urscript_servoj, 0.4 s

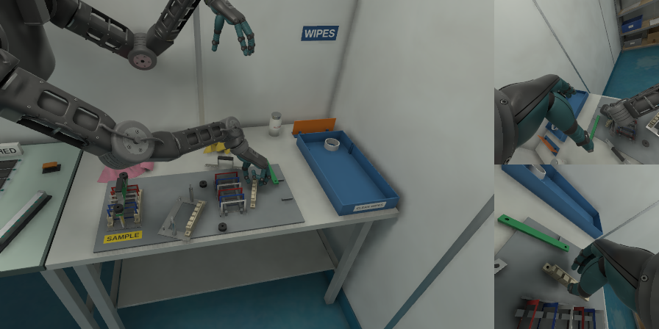R joints 43 0 -59 47 -2 -66 66, 633 -63 861, -5 -16 -99, 96 -28 -1, 29, tips 15 25 124, 24 68 125, 6 69 125, -10 40 66. L joints 46 15 -18 104 49 -98 -1, 567 96 1271, 1 -15 -99, -74 66 -10, 96, tips 15 12 123, 21 -106 124, 4 -106 125, -13 -107 122. Torso joints 520. Base. Camera 406 -808 1568, 20 75 -63, 98 -21 5
servoj([0.7432, -0.0056, -1.0233, 0.8198, -0.0392, -1.1538, 1.1568]) # right
rq_move(179) # right
set_thumb([0.015, 0.025, 0.124]) # right
set_index([0.024, 0.068, 0.125]) # right
set_middle([0.006, 0.069, 0.125]) # right
set_ring([-0.010, 0.040, 0.066]) # right
servoj([0.8009, 0.2626, -0.3134, 1.8203, 0.8504, -1.7154, -0.0125]) # left
rq_move(0) # left
set_thumb([0.015, 0.012, 0.123]) # left
set_index([0.021, -0.106, 0.124]) # left
set_middle([0.004, -0.106, 0.125]) # left
set_ring([-0.013, -0.107, 0.122]) # left
set_torso([0.520])
set_base([0.000, 0.000, 0.0000])

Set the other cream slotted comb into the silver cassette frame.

servoj([0.7721, -0.0404, -1.1064, 0.6880, -0.0084, -1.0703, 1.2289]) # right
servoj([0.8019, 0.2624, -0.3133, 1.8200, 0.8506, -1.7160, -0.0123]) # left
